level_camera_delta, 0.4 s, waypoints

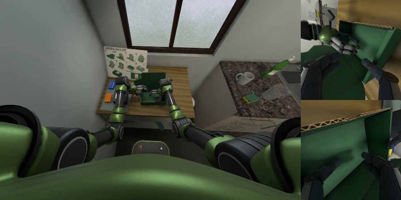R 31 828 482, -60 79 13, -77 -62 16, 47, tips 0 -31 145, 12 33 146, -12 33 147. L -56 751 482, 81 55 18, -54 83 -12, 52, tips 0 36 146, 12 -33 147, -12 -33 147. Base. Camera 864, 0 88 47, 100 0 0

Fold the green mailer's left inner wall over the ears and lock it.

R501508499499500500524t500476501i500500500m500500500 L483412512487477462514t500509499i500500500m500500500
